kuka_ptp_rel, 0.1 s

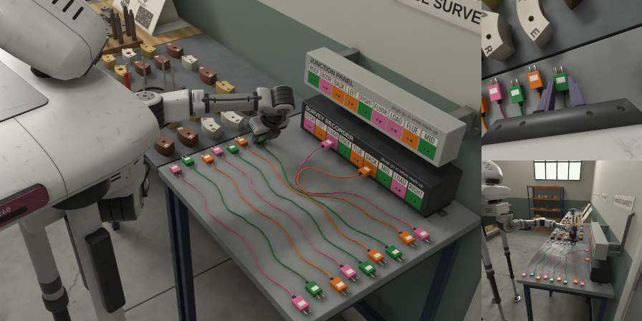R joints -51 85 91 88 -57 -100 -110, 830 178 17, 13 49 -86, 97 -25 0, 24. Torso joints 619. Base. Camera -122 -757 941, 54 58 -60, 73 -68 0

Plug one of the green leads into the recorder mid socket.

PTP_REL {A1 -0.04, A2 0.43, A3 -0.58, A4 0.16, A5 -0.35, A6 -0.56, A7 0.23}
GRIP(0.0)
